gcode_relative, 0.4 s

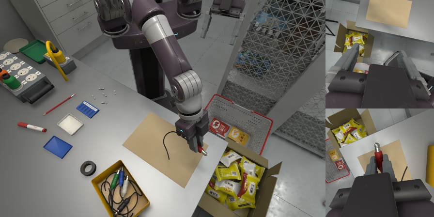R 683 -69 151, 38 9 -92, 40 -91 7, 17. L 404 125 318, 42 -41 -81, -78 -62 -9, 94. Camera 861 -243 693, -53 19 -83, 34 94 -1

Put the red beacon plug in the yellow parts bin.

T1 G91 G1 X38.4 Y-95.2 Z17.4 A-2.6 B-6.2 C-0.1 S0.1
T2 G91 G1 X0.3 Y-0.7 Z0.0
